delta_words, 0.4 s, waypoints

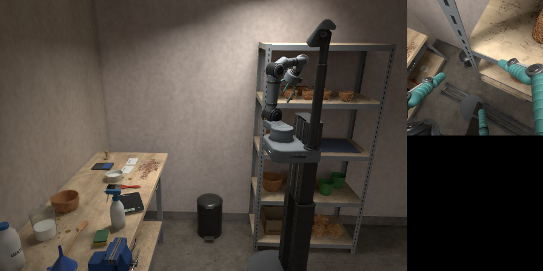R 554 440 2138, -28 86 42, 47 -25 85, 128. Base. Camera 1006, 0 33 94, 100 0 0

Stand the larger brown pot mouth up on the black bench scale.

R left 2 up 1 near 1 tipaway 0 B622485646
